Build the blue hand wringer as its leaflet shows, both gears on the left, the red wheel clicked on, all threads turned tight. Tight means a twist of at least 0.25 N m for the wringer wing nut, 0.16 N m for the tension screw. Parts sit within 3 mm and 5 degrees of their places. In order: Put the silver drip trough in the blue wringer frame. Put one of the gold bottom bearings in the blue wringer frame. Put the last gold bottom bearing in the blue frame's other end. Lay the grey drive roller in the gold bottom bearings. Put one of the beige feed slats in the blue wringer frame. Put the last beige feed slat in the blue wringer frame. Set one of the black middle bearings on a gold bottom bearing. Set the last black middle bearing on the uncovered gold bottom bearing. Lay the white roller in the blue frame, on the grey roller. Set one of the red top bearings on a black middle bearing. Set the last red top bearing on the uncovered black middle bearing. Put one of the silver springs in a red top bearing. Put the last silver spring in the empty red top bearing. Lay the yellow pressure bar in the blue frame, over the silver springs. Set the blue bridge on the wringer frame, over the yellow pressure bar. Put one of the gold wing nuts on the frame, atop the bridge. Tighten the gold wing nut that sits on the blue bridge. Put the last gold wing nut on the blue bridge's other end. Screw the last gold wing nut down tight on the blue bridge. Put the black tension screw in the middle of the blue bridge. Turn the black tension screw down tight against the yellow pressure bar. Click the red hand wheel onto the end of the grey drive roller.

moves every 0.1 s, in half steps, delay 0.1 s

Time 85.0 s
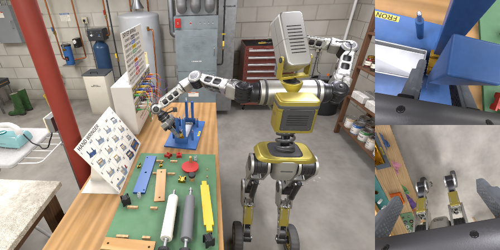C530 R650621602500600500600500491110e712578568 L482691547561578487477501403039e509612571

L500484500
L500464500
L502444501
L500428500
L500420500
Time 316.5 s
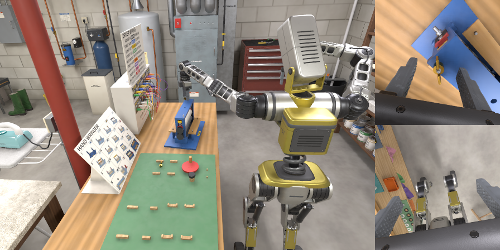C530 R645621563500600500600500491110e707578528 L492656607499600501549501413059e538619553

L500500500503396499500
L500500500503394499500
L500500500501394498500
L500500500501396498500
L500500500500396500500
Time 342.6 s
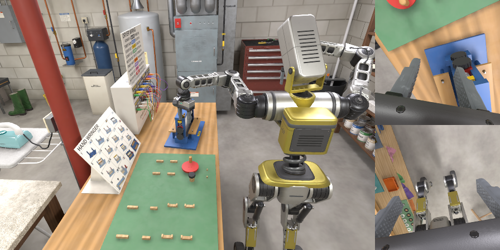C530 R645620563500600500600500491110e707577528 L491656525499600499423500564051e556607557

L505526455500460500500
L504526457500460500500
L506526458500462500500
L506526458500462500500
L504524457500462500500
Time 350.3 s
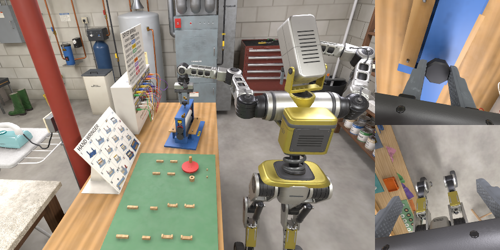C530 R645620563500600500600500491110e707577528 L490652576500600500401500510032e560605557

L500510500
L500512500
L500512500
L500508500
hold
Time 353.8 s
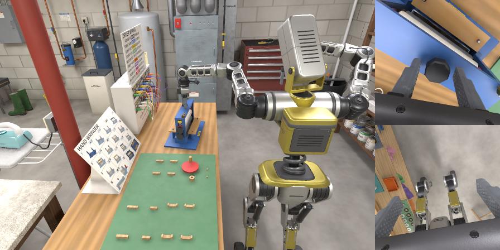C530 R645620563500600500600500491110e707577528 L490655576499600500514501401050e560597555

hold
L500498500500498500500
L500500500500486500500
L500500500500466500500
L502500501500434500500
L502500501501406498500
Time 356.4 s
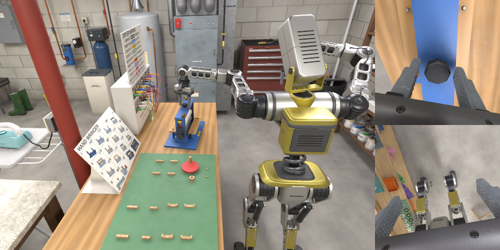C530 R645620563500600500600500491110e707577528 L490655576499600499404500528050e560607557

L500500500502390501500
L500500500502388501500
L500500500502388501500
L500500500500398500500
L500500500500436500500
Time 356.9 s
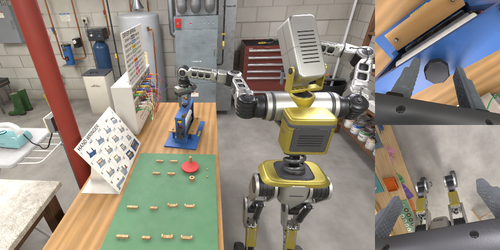C530 R645620563500600500600500491110e707577528 L490655576499600500420499440050e560608557

L498500499500476500500
hold
L500500500500500500477
hold
hold
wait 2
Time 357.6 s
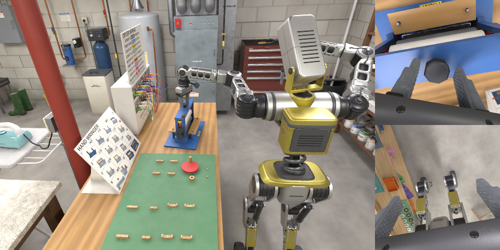C530 R645620563500600500600500491110e707577528 L490655576499600499441499419050e560608557

hold
hold
hold
L498500499500508500492
L498500499500544500500
L498500499500582500500
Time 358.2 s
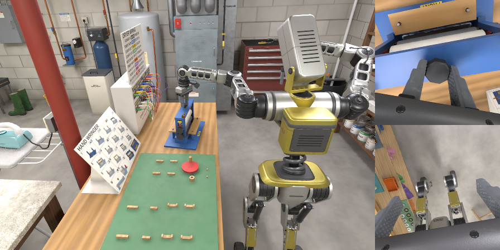C530 R645621563500600500600500491110e707577528 L490655576499600500436499423032e560608557

L498500499498602499500
L498500499498606499500
L499500497498606499500
L499500497498606499500
L499500497498606499500
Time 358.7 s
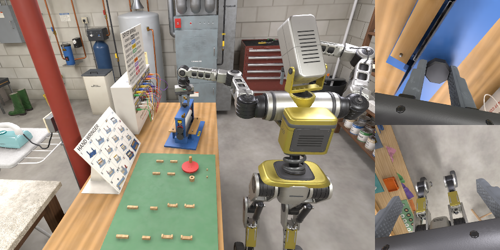C530 R645621563500600500600500491110e707577528 L490655576499600500400499497032e560607557

L499500497497606501500
L499500497497606501500
L499500497497606501500
L499500497497606501500
L498500499497606501500
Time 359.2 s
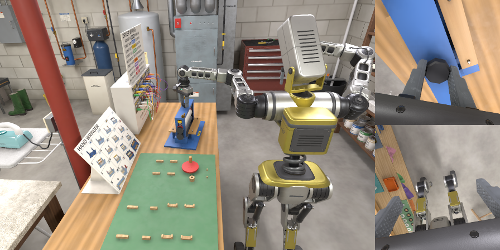C530 R645621563500600500600500491110e707577528 L490656576499600501450499586032e560606557

L498500499497606501500
L499500497497606501500
L499498497497606501500
L499498497496606503500
L498498499496606503500
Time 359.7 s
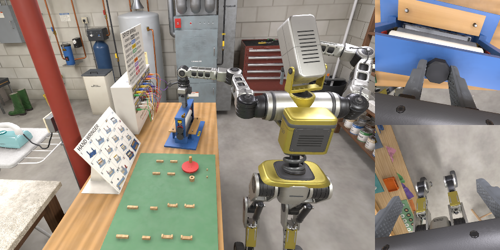C530 R645621563500600500600500491110e707577528 L490656576500600501544499590032e560604557

L498498499497606501500
L498498499497606501500
L498498499497606501500e499484497
L498498499497606501500
L498498499499606502500
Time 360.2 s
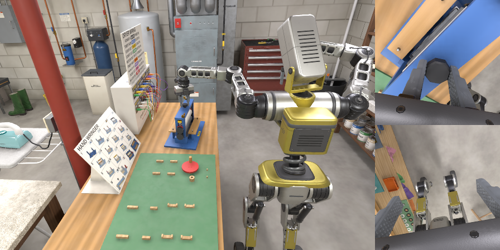C530 R645621563500600500600500491110e707577528 L490656576500600500597500522032e560602556

L498498499499604502500
L498498499499604502500
L498498499499606502500
L498498499499606502500
L498498499499606502500
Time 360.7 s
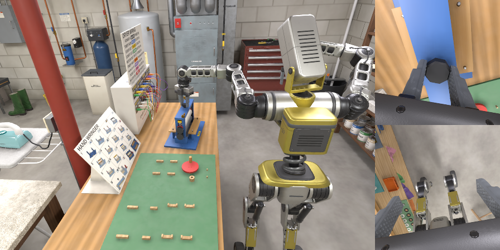C530 R645621563500600500600500491110e707577528 L490656576500600500573500432032e560599556

L498498499499598502500
L498498499499562502500
hold
hold
L498498499499500502500
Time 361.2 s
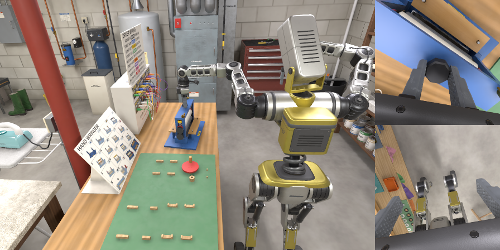C530 R645621563500600500600500491110e707577528 L490656576500600500515500401032e559596555

hold
L498498499499500502518
hold
L500498500499498502500
hold
L503502499500492500500
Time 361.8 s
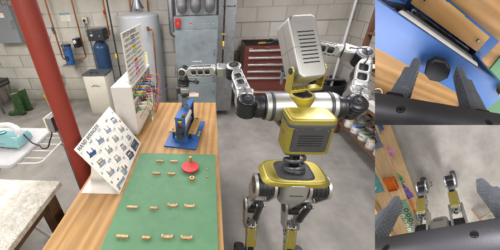C530 R645621563500600500600500491110e707577528 L490655576499600500515500401050e560597555

L501502498500456500500
L500500500502418501500
L499500502502398501500
L502500501500394500500
L500500500500396500500
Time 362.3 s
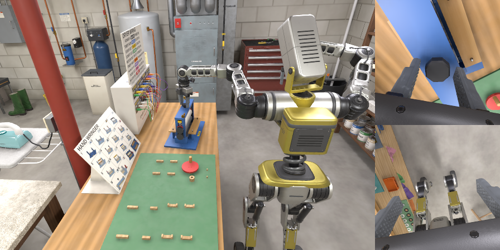C530 R645621563500600500600500491110e707577528 L490656576499600500569500427050e560598556

L500500500502396501500
L500500500502394501500
L500500500502394501500
L500500500502394501500
L500500500502396501500
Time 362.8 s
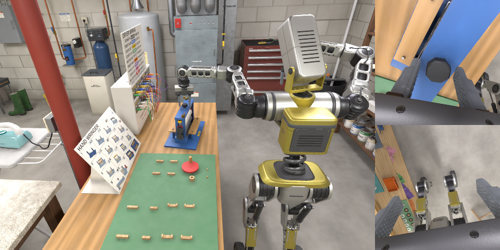C530 R645621563500600500600500491110e707577528 L490655576499600500599501517050e560601556

L500500500500396500500
L500500500500394500500
L500500500502394501500
L500500500502394501500
L500500500500396500500
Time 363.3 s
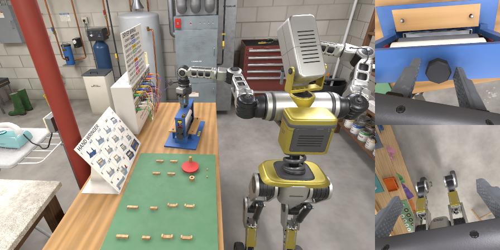C530 R645620563500600500600500491110e707577528 L490655576499600500541500591050e560604557

L500500500500396500500
L500500500502394501500
L500500500502394501500
L500500500502394501500
L500500500500394500500
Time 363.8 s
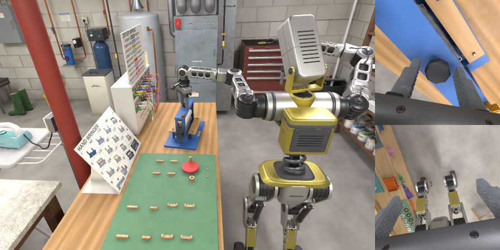C530 R645620563500600500600500491110e707577528 L490655576499600500439499579050e560606557

L500500500500396500500
L500500500502396501500
L500500500502394501500
L500500500502394501500
L500500500500396500500
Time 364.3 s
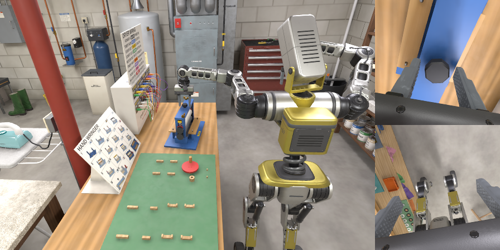C530 R645620563500600500600500491110e707577528 L490655576499600500400499493050e560607557

L500500500500396500500
L500500500502394501500
L500500500502402501500
L500500500500438500500
hold
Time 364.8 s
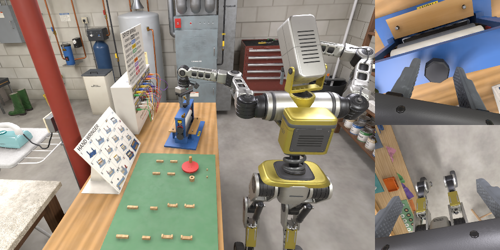C530 R645620563500600500600500491110e707577528 L490655576499600499439499421050e560608557

L500500500500496500500
L500500500502500501477
hold
hold
hold
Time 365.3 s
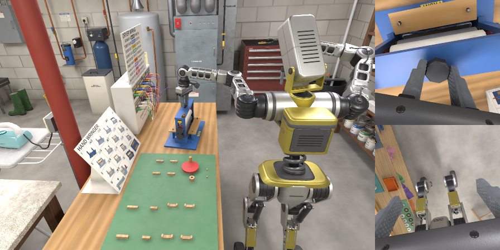C530 R645621563500600500600500491110e707577528 L490655576499600500441499420032e560608557

L498500499500508500500
L498500499498544499492
L498500499498582499500
L499500497498602499500
L499500497498606499500
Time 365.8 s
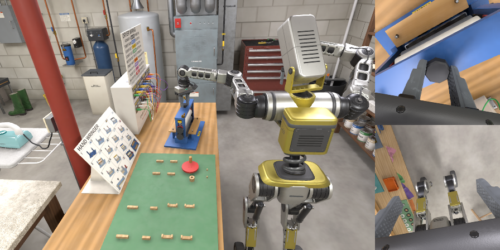C530 R645621563500600500600500491110e707577528 L490655576499600500414499450032e560608557

L499500497498606499500
L499500497497606501500
L499500497497606501500
L499500497496606500500
L499500497497606501500
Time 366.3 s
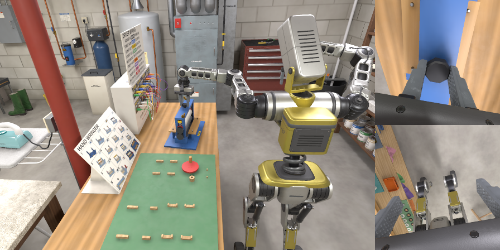C530 R645621563500600500600500491110e707577528 L490656576500600501415499553032e560606557

L499500497497604501500
L498500499497604501500
L498500499497606501500
L498500499497606501500
L499500497497606501500
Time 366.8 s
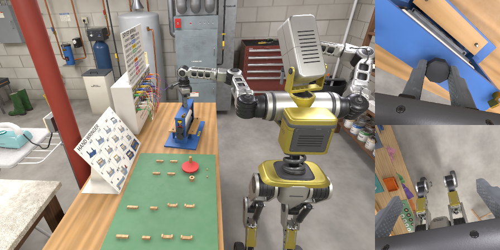C530 R645621563500600500600500491110e707577528 L490656576500600501487499599032e560605557

L499498497497606501500
L498498499497606501500
L498498499497606501500
L498498499497606501500
L498498499497604501500
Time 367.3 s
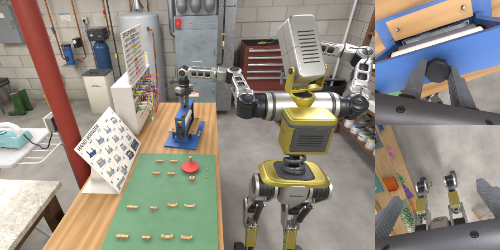C530 R645621563500600500600500491110e707577528 L490656576500600501575499566032e560604557

L498498499496604503500
L498498499498606504500
L498498499499606502500
L498498499499606502500
L498498499499606502500
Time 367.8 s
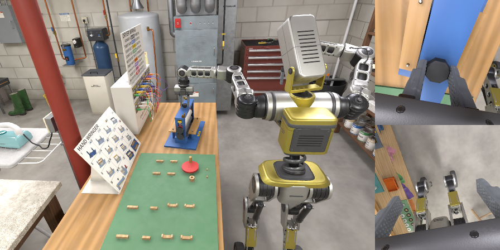C530 R645621563500600500600500491110e707577528 L490656576500600500597500474032e560602556

L498498499499606502500
L498498499499606502500
L498498499499604502500
L498498499499598502500
L498498499499562502500
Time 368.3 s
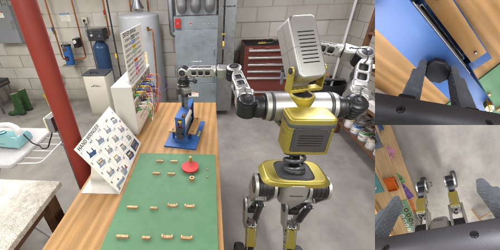C530 R645621563500600500600500491110e707577528 L490656576500600500524500403032e560598556

L498498499499522502500
hold
L498498499499500502500
L498498499499500502518
hold
hold
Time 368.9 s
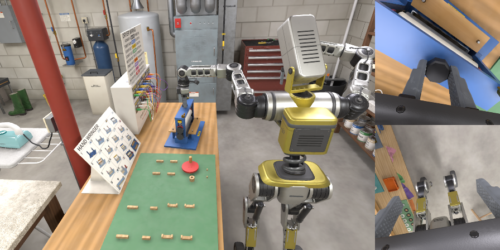C530 R645620563500600500600500491110e707577528 L490656576500600500514500401050e560598556

hold
L502500501500492500500
L503500499500456500500
L501500498500416500500
L500502500502398501500
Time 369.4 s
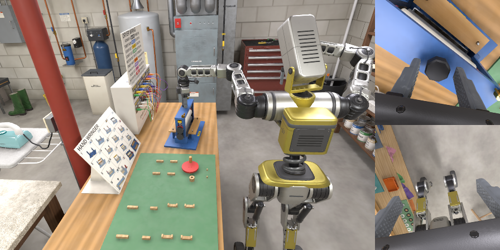C530 R645620563500600500600500491110e707577528 L490655576499600500528500404050e560598556

L499500502502396501500
L502500501500396500500
L500500500500394500500
L498500499502394501500
L500500500502394501500
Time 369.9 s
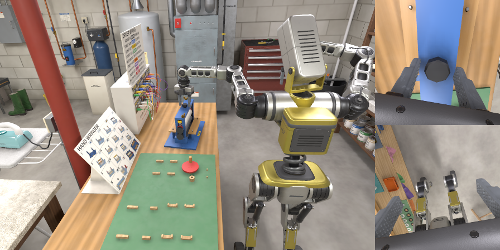C530 R645621563500600500600500491110e707577528 L490655576499600499595500468050e560601556

L502500501502394501500
L500500500500396500500
L500500500500396500500
L500500500502394501500
L500500500502394501500
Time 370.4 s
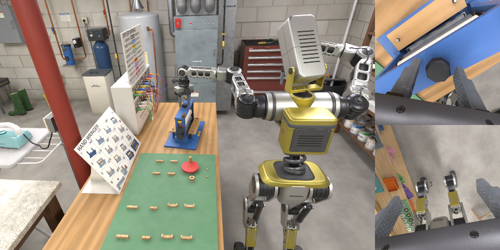C530 R645620563500600500600500491110e707577528 L490655576499600499579501561050e560604557

L500500500500396500500
L500500500500396500500
L500500500502394501500
L500500500502394501500
L500500500500394500500
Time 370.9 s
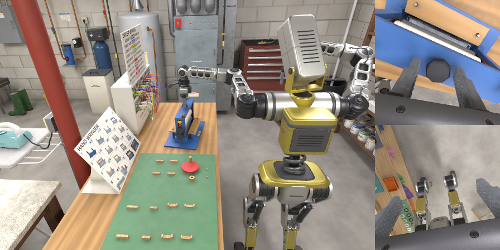C530 R645621563500600500600500491110e707577528 L490655576499600500493500600050e560605557

L500500500500394500500
L500500500502396501500
L500500500502396501500
L500500500500394500500
L500500500500394500500
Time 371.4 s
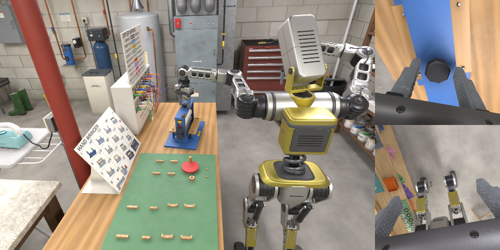C530 R645620563500600500600500491110e707577528 L490655576499600500413499550050e560607557

L500500500502396501500
L500500500502396501500
L500500500500394500500
L500500500500394500500
L500500500502402501500
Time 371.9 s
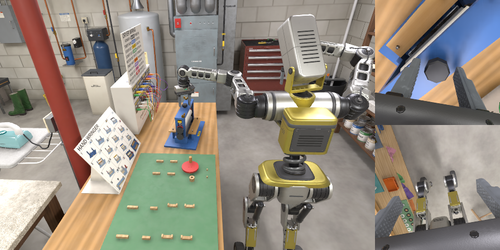C530 R645620563500600500600500491110e707577528 L490655576499600500410499456050e560608557

L500500500502438501500
hold
hold
L500500500500500500477
hold
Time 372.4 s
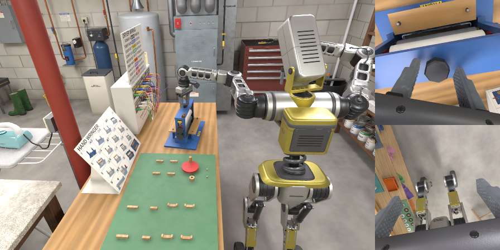C530 R645620563500600500600500491110e707577528 L490655576499600500440499420050e560609557

hold
hold
L498500499500508500492
L498500499498544499500
L498500499498582499500
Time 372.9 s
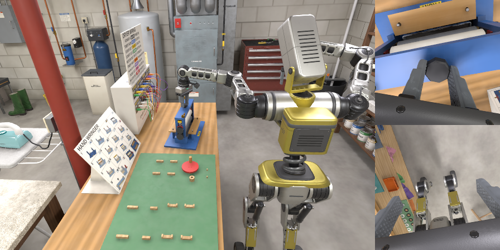C530 R645621563500600500600500491110e707577528 L490655576499600500436499423032e560609557

L498500499498600499500
L498500499498606499500
L498500499498606499500
L498500499498606499500
L498500499497606501500
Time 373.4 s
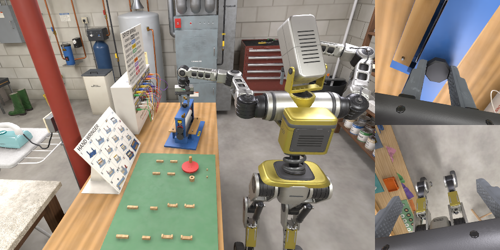C530 R645621563500600500600500491110e707577528 L490655576499600500400499507032e560608557

L498500499497606501500
L498500499497604501500
L498500499497604501500
L498500499497606501500
L498500499497606501500
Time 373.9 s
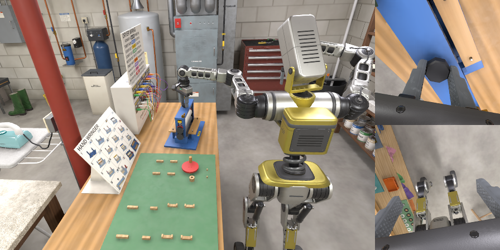C530 R645621563500600500600500491110e707577528 L490656576499600500450499587032e560606557

L498500499497606501500
L499500497497606501500
L499500497497606501500
L499500497497606501500
L499500497497604501500
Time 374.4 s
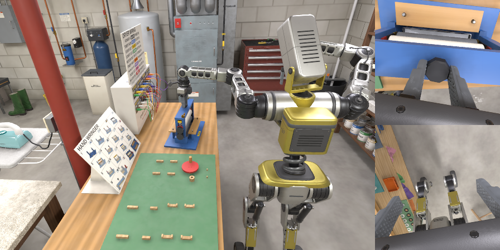C530 R645621563500600500600500491110e707577528 L490656576499600501545499589032e560605557

L499498497497604501500
L499498497497606501500
L499498497496606503500e501486498
L499498497496606503500
L499498497496606503500
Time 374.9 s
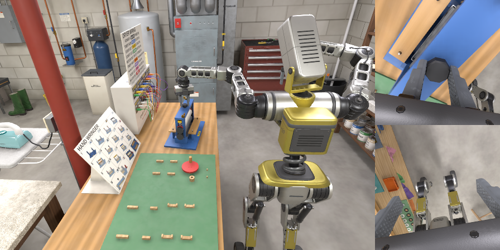C530 R645621563500600500600500491110e707577528 L490656576500600501599500513032e560602557

L499498497497606501500
L499498497497604501500
L499498497499604502500
L499498497499606502500
L499498497497606501500
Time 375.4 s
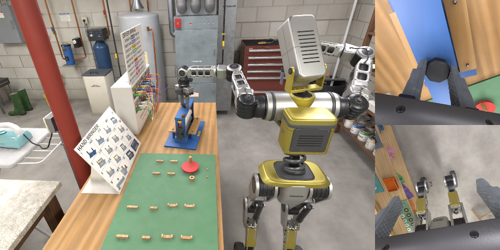C530 R645621563500600500600500491110e707577528 L490656576500600500566500425032e560599556

L498498499497598501500
L498498499499562502500
hold
L498498499499504502500
hold
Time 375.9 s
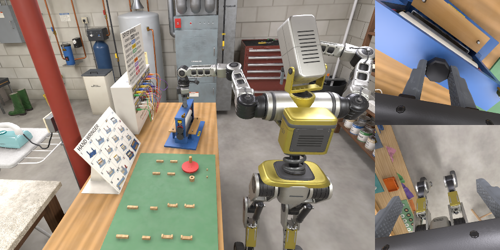C530 R645621563500600500600500491110e707577528 L490656576500600500515500401032e560597556

hold
L498498499499498502518
hold
hold
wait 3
L500500500500492500500
